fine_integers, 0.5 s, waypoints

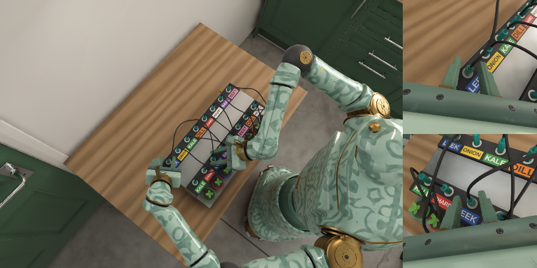R 521 79 107, 65 27 -71, 39 -92 1, 30. L 674 151 106, 23 -72 -66, -95 -30 0, 30. Base. Camera 522 321 1030, 8 -32 -95, -92 -38 5
52126,7862,10671,-27230,-5576,-11154,3043,67405,15079,10568,19999,-14733,9158,3042,0,0,0

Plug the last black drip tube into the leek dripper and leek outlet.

45148,2357,23884,-27222,-5597,-11265,3043,64711,24086,21152,19997,-14731,9162,3042,8,-7,1
